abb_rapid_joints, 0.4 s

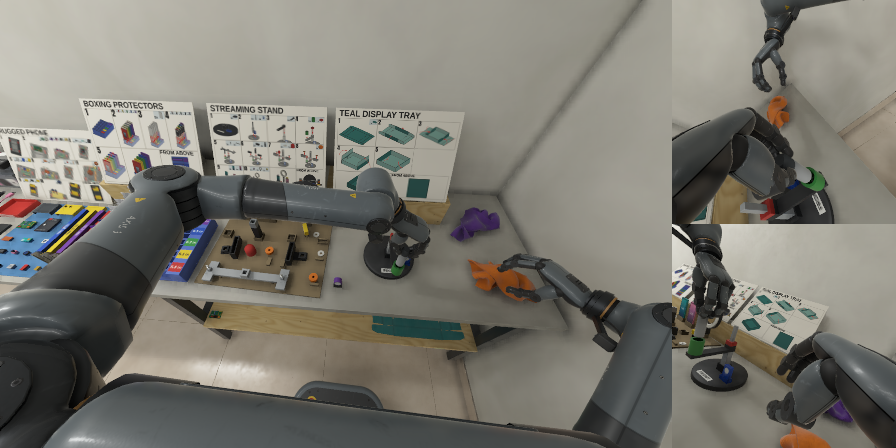R joints -11 14 41 113 84 -83 -42, 430 -405 182, 32 50 -81, 82 28 49, 36, tips 17 20 124, 26 73 125, 6 73 125, -15 73 121. L joints 73 34 -79 107 77 -46 -3, 465 -140 214, 3 0 -100, -2 100 0, 12, tips 16 -32 122, 25 -61 124, 6 -61 124, -14 -43 56. Torso joints 758. Head 6 50. Camera 127 7 709, 64 7 -77, 10 -99 0
T_ROB_R: MoveAbsJ [-11.4,13.8,41.4,113.1,83.7,-83.1,-42.5], vmax, fine, tool0;
T_ROB_R: g_MoveTo 35.9;
T_ROB_R: Set_thumb [17.2,20.4,123.6];
T_ROB_R: Set_index [25.9,72.9,124.7];
T_ROB_R: Set_middle [5.6,72.6,124.6];
T_ROB_R: Set_ring [-14.9,73.2,121.2];
T_ROB_L: MoveAbsJ [72.9,34.3,-78.9,106.6,76.9,-45.8,-2.6], vmax, fine, tool0;
T_ROB_L: g_MoveTo 12.5;
T_ROB_L: Set_thumb [16.4,-32.1,122.4];
T_ROB_L: Set_index [24.8,-61.3,124.4];
T_ROB_L: Set_middle [5.6,-60.9,123.9];
T_ROB_L: Set_ring [-13.5,-42.6,56.1];
Set_torso [758.5];
Set_head [5.9,50.0];

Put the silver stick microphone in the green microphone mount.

T_ROB_R: g_MoveTo 36.1;
T_ROB_R: Set_thumb [17.2,20.8,123.8];
T_ROB_R: Set_index [25.8,72.7,124.8];
T_ROB_R: Set_middle [5.6,72.8,124.7];
T_ROB_R: Set_ring [-15.4,73.1,121.2];
T_ROB_L: MoveAbsJ [71.5,34.5,-79.3,106.4,75.8,-44.2,-3.2], vmax, fine, tool0;
T_ROB_L: g_MoveTo 0.0;
T_ROB_L: Set_thumb [20.4,-58.1,111.5];
T_ROB_L: Set_index [23.8,-46.2,118.4];
T_ROB_L: Set_middle [5.6,-48.9,117.9];
T_ROB_L: Set_ring [-13.4,-42.4,56.4];
